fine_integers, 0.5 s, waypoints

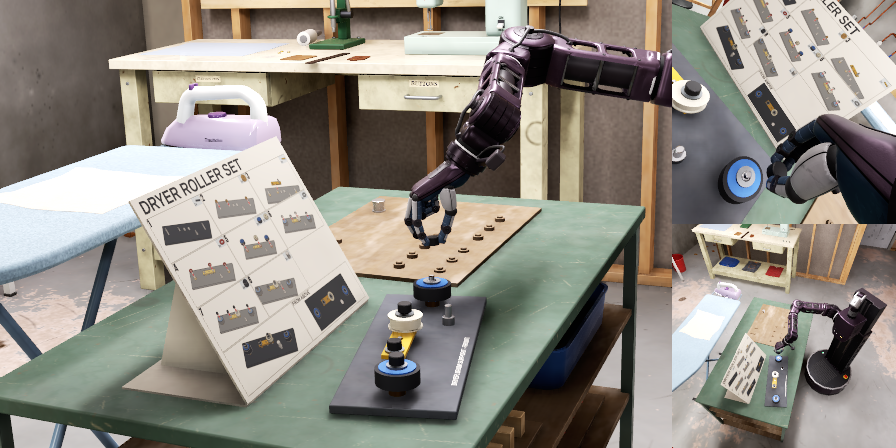R 599 -153 122, 0 0 -100, 91 -42 0, 12, tips 12 27 105, 20 51 106, 5 53 105, -8 36 47, -18 35 43. Base. Camera 1375 1304 609, -37 -89 -27, -92 40 -5
59926,-15311,12152,-26440,-16902,-33,1204,1227,2731,10474,2022,5118,10596,486,5274,10501,-834,3597,4664,-1820,3478,4277,0,0,0

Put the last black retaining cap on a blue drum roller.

59936,-15172,12181,-26441,-16910,-11,0,1345,3998,10090,1866,4331,10357,465,4742,10339,-843,3616,4634,-1786,3479,4279,-3449,-4302,797
